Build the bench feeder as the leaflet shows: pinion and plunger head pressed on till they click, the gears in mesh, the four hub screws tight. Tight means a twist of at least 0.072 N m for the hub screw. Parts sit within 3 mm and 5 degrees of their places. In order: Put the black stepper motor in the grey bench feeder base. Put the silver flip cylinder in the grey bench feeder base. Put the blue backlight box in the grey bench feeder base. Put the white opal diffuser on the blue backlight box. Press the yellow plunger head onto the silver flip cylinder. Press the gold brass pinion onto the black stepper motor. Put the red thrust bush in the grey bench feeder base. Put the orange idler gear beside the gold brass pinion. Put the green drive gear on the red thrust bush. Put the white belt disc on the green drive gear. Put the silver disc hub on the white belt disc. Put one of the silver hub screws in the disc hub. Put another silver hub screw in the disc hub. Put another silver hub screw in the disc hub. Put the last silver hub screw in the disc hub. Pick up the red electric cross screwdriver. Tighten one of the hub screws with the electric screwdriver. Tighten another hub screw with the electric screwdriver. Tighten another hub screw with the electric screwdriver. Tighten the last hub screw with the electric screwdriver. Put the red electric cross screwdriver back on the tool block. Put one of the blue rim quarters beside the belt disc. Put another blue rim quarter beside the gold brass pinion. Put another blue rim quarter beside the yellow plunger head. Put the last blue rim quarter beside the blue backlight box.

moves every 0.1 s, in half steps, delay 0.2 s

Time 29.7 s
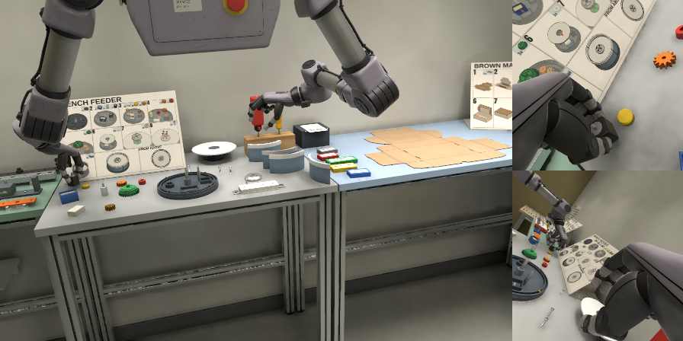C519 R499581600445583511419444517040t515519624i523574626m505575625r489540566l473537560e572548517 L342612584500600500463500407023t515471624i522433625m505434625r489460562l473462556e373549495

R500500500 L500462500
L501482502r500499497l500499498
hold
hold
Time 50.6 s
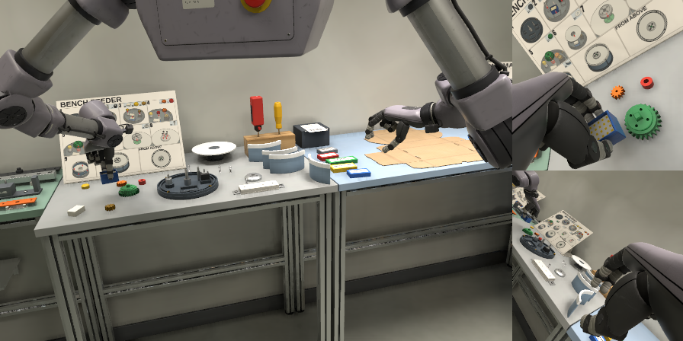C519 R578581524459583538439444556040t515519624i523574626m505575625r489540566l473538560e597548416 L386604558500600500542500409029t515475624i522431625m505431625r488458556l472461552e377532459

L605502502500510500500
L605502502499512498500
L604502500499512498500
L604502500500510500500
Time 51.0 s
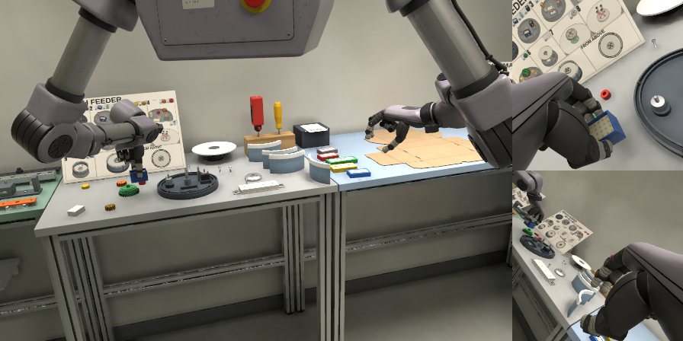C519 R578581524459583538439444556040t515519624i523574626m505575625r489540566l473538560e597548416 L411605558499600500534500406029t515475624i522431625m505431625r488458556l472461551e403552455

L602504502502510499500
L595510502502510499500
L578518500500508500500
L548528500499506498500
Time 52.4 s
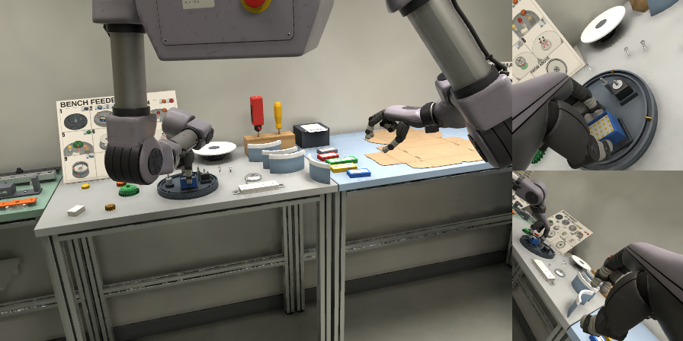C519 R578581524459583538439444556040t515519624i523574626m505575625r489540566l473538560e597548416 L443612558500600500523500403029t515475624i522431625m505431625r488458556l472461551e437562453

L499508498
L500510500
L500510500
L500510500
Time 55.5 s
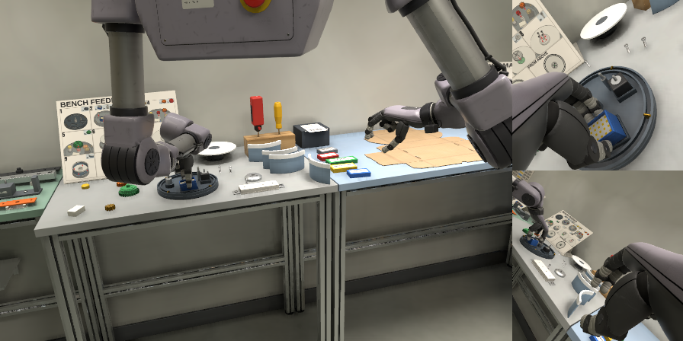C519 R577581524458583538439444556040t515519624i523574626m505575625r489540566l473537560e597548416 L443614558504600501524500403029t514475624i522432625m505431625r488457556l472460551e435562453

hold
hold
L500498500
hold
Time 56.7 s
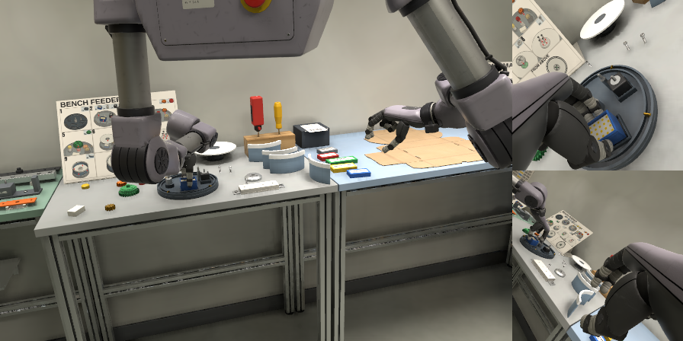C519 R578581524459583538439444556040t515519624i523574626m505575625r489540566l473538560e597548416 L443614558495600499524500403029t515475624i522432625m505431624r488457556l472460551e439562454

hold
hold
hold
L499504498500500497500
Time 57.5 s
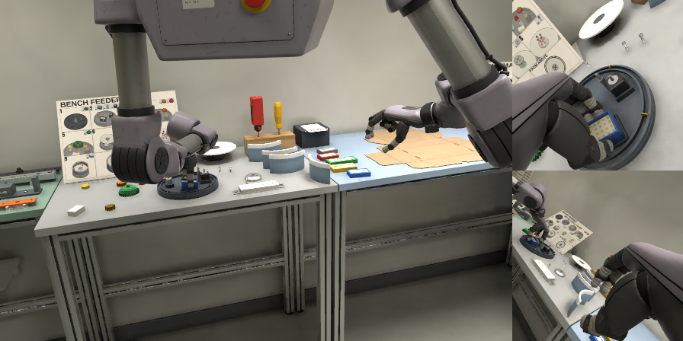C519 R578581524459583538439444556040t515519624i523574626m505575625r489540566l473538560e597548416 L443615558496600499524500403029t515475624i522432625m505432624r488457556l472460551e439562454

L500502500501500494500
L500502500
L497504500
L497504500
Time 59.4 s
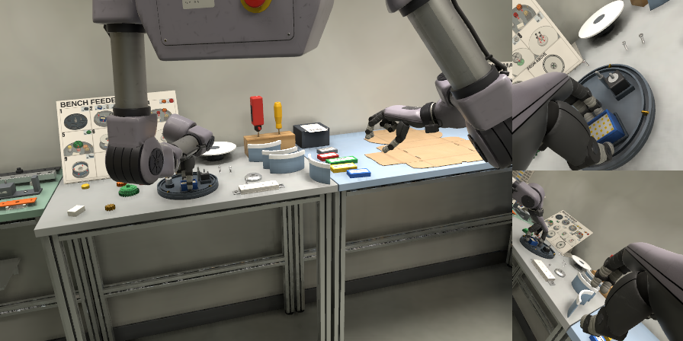C519 R578581524459583538439444556040t515519624i523574626m505575625r489540566l473538560e597548416 L443616557500600500523500403036t515479624i523428625m505428625r488457556l472460551e437562453

L500486503m500496500
L500460503
L486448498500496500500
L460456488500486500500m500501500r500502504l500502503
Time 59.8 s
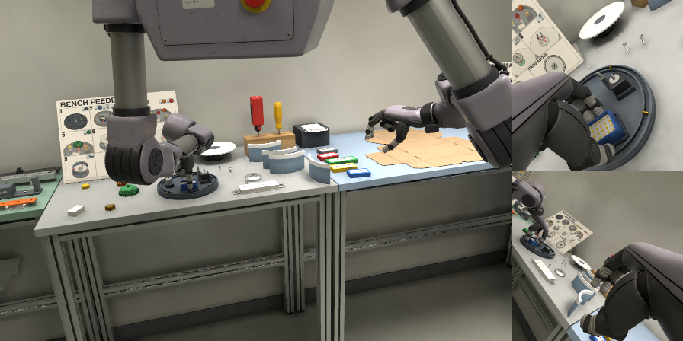C519 R578581524459583538439444556040t515519624i523574626m505575625r489540566l473538560e597548416 L443612557500600500523500403041t515480624i523426625m505424625r488457556l472460551e436562453

L434472480498476501500t500501500i500499500r500503510l501503508
L416488474498468501500
L407498471500464500500
L405502470500464500500l500500503
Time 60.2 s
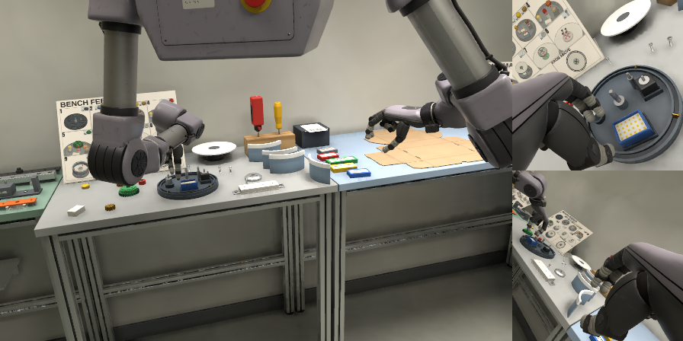C519 R578581524458583538439444556040t515519624i523574626m505575625r489540566l473538560e597548416 L430605554500600500539500408041t515481624i523425625m505424625r489460564l473463557e425560450

L404502471500464500500t500499500l500500501
L407502471500464500500t500495500i500503500m500502500r500500499
L407502471498464501500t500500501i500501500m500500501r500500501
L405502470498462501500t500495500i500503500m500503500r500500499
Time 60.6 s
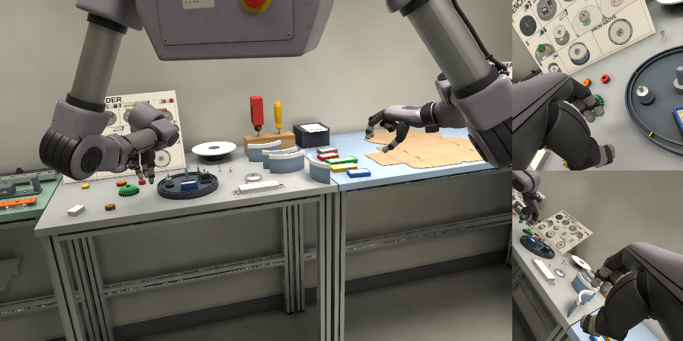C519 R578581524458583538439444556040t515519624i523574626m505575625r489540566l473538560e597548416 L409606547501600500563500422040t515480624i523425625m505425625r489460566l473463559e404552448

L404502471501462502500t500502500i500499500m500500501r500500501
L404502471500464500500t500502500
L403502469498464501500m500499500
L407502471498464501500
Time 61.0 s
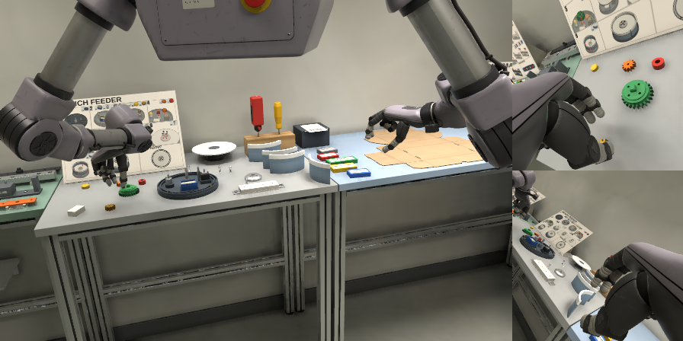C519 R578581524458583538439444556040t515519624i523574626m505575625r489540566l473537560e597548416 L390606542500600501580500440037t515478624i523427625m505426625r489460566l473463559e391543448

L412506472500464500500
L416510474500464500500
L437520481498474501500
L467532490498488501500
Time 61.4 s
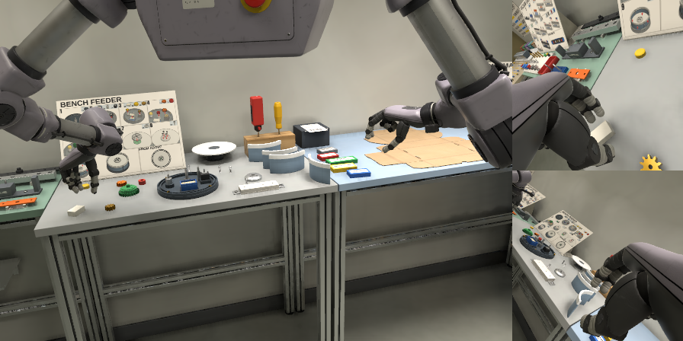C519 R577581524458583538439444556040t515519624i523574626m505575625r489540566l473538560e597548416 L368608535501600500594500467040t515481624i523426625m505426625r489460566l473463559e373525453

L491530495
L499516498
hold
hold
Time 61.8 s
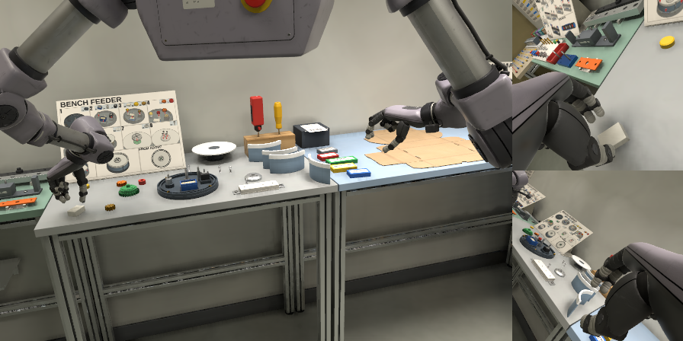C519 R578581524459583538439444556040t515519624i523574626m505575625r489540566l473538560e597548416 L364613533500600500596499472040t515481624i523426625m505426625r489460566l473463559e375528453

hold
L500514500
L500530500t500498500i500501500m500502500
L503536500t500497500m500501500
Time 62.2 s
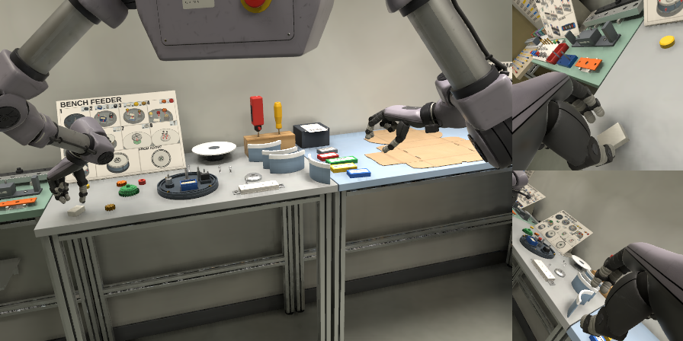C519 R578581524459583538439444556040t515519624i523574626m505575625r489540566l473538560e597548416 L363613534500600500596500472040t515481624i523426625m505426625r489460566l473463559e376529453

L503530500t501488498i500505499m500505498r500500498l500499499
L500518500t500498500i500502500m500502500r500500499l500499500
Lt500493499i500503500m500504499
Lt499504501i500500501m500499501r500500501l500500501
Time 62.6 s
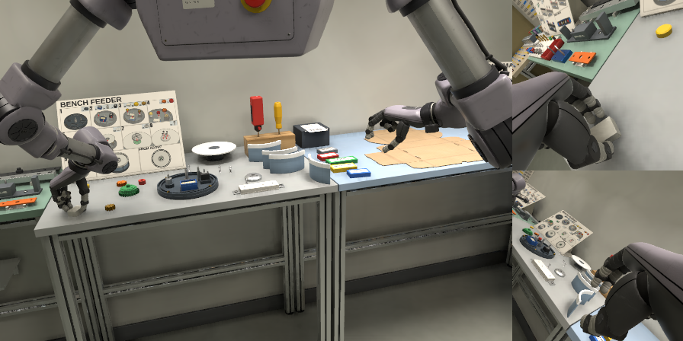C519 R578581524459583538439444556040t515519624i523574626m505575625r489540566l473537560e597548416 L364620534500600499596500472031t515474624i523428625m505429624r489460565l473462559e382536452

Lt500502501m500500501
Lt500499501i500503500m500503501
Lt500496500i499506500
Lt500495500m500505500
Lt500495500i500505500m500505500
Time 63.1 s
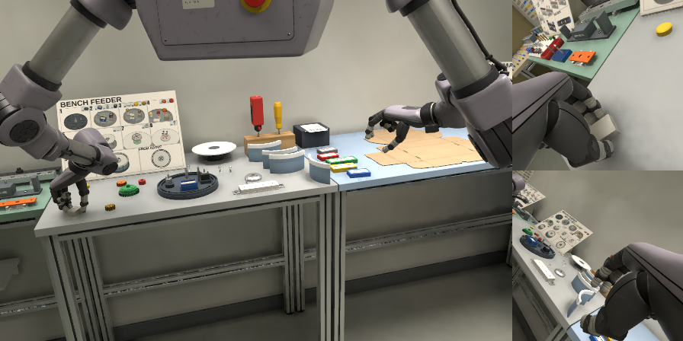C519 R578581524459583538439444556040t515519624i523574626m505575625r489540566l473538560e597548416 L364620534500600500596500472031t515475625i523430626m505430625r489460566l473462560e382537452

Lt500500499i500500499m500506500
Lt501490497i500506498m500504498r500500499l500500499
Lt502479493i499511497m500508496r500500497l500500497
L500496500t503470489i499514496m500511494
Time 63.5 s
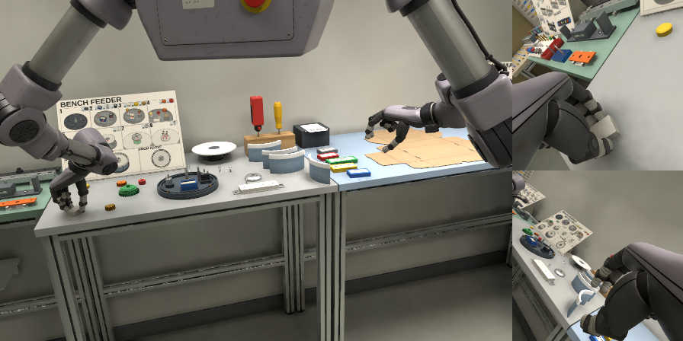C519 R578581524459583538439444556040t515519624i523574626m505575625r489540566l473538560e597548416 L363620534500600500596500472024t515474625i522434625m505435626r489460566l473462560e382537452

L501476502i499514496m500512495r500500497
L509456505500502500500r500500497l500500498
L534454511500514500500l500500498
L560466519500526500500t504473490i499515495r500500497l500500498
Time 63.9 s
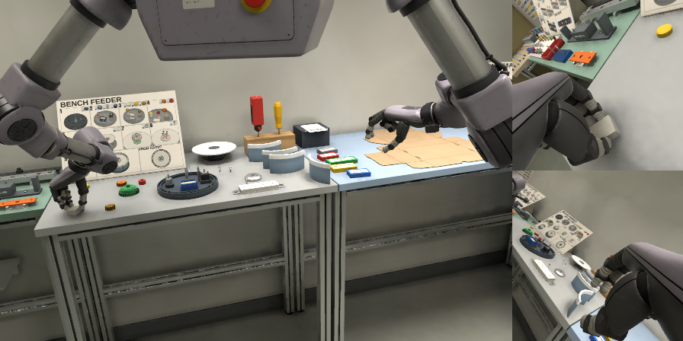C519 R578581524459583538439444556040t515519624i523574626m505575625r489540566l473537560e597548416 L364617534500600500596500472021t514471624i522435625m505435625r489460563l473462557e379533452

L582478525500532500500m500513494r500499497l500500498
L590486529500532500500
L593488532500534500500r500499497l500499498
L592488530502536499500
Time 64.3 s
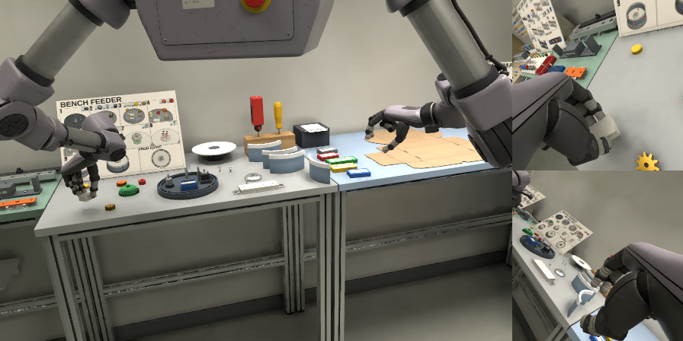C519 R577581524459583538439444556040t515519624i523574626m505575625r489540566l473538560e597548416 L378610538499600500589500454021t515471624i522435625m505435625r488459559l473462554e384538450

L593488529502536499500
L595488530499536498500m500512495r500499499l500499498
L592488530499536498500
L592488530502536499500
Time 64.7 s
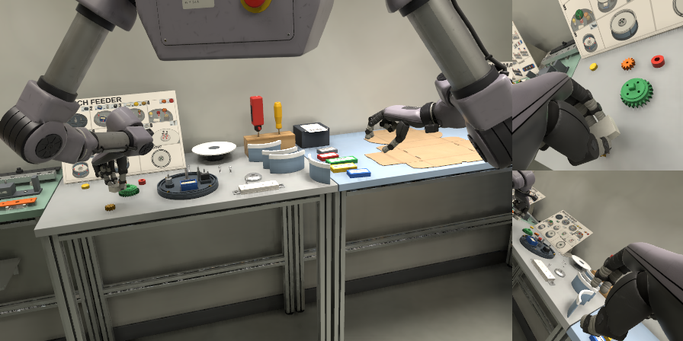C519 R577581524459583538439444556040t515519624i523574626m505575625r489540566l473538560e597548416 L399607544499600500573500432021t515471624i522435625m505435625r488459557l473461552e399549448

L590490529500534500500
L593488529500534500500
L593488529502536499500
L589490527502536499500
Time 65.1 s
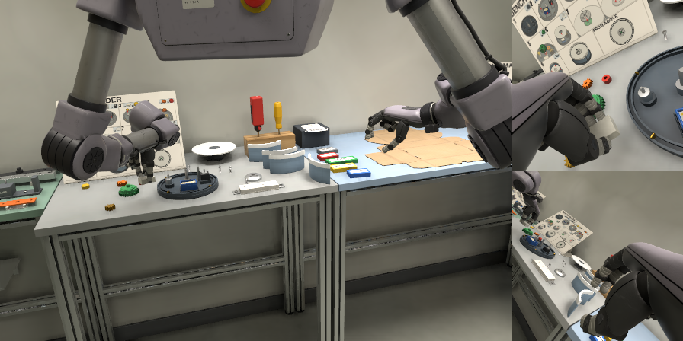C519 R577581524459583538439444556040t515519624i523574626m505575625r489540566l473538560e597548416 L416605550499600500556500417021t515471624i522435625m505435625r488458556l472460551e412556449

L582496527499534498500
L575504525499530498500
L545520516502518499500
L519532505
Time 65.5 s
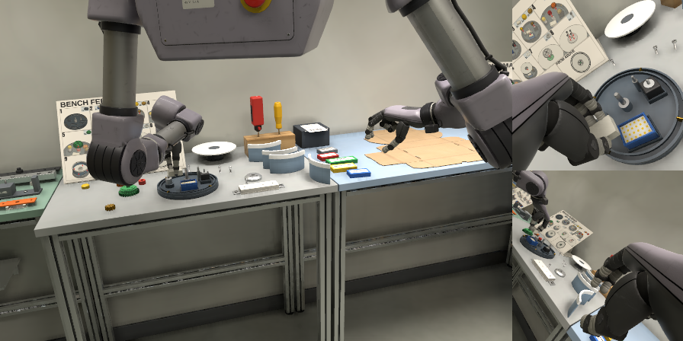C519 R578581524459583538439444556040t515519624i523574626m505575625r489540566l473538560e597548416 L438603557500600500529500404021t515471624i522435625m505435625r488458556l472460551e434562453

L504524499
hold
hold
hold
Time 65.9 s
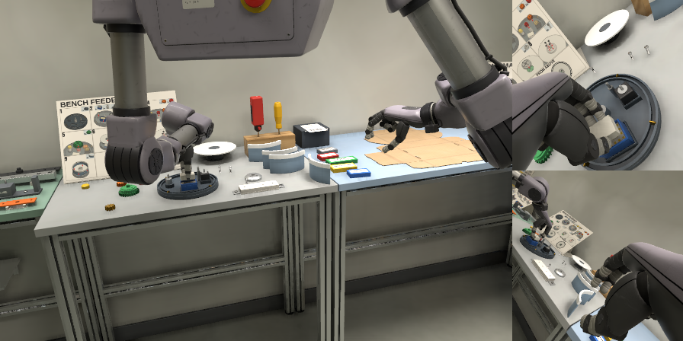C519 R578581524459583538439444556040t515519624i523574626m505575625r489540566l473538560e597548416 L443608558500600500524500403021t515471624i522435625m505435625r488458556l472460551e436562453

hold
L499504498500500497500
L499506496504502495500
L499508496504502495500
L500508497
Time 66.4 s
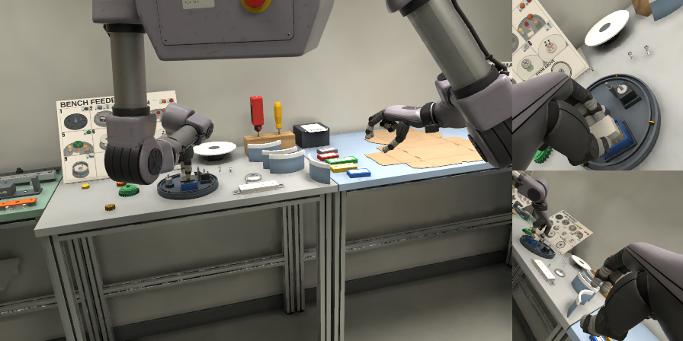C519 R578581524459583538439444556040t515519624i523574626m505575625r489540566l473538560e597548416 L443608558501600501524500403021t515471624i522435625m505435625r488458556l472460551e436562453

L501510502
L501510502
L500508500
L500506500
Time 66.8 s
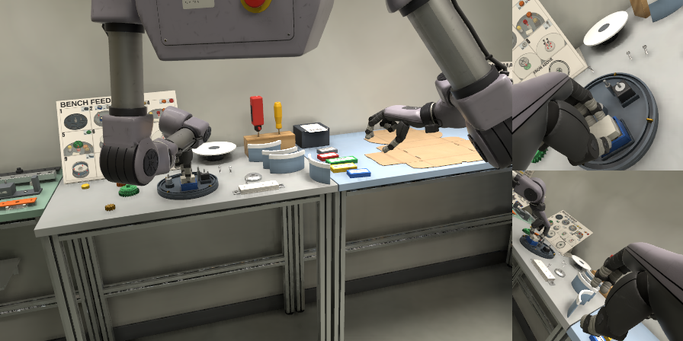C519 R578581524459583538439444556040t515519624i523574626m505575625r489540566l473538560e597548416 L443610557503600502523501403021t515471624i522435625m505435625r488458556l472460551e435562452

hold
hold
Lt503479493i499511497m500509496r500499500
Lt501493498i500504499m500503499r500499500
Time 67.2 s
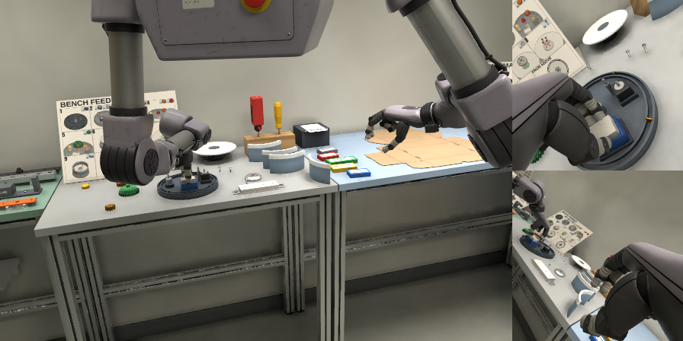C519 R578581524459583538439444556040t515519624i523574626m505575625r489540566l473537560e597548416 L443611558503600502523501403021t515471624i522435625m505435625r488458556l472460551e435562452

Lt500501500i500499500m500499500r500501500
Lr500501500
Li500499500m500499500
Lt500501500i500499500m500499500
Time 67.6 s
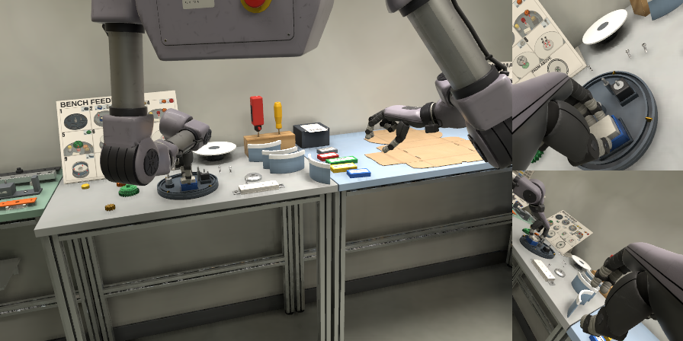C519 R578581524459583538439444556040t515519624i523574626m505575625r489540566l473538560e597548416 L443611558503600502523501403024t515473624i522434625m505434625r488458556l472460551e435562452

Lt500503500i500497500m500497500
Lt500506500i501494500m500494500r500501503l500501502
Li500496500m500496500r500501505l500501504
Lt500503500r500502506l500502507
L500496500r500501506
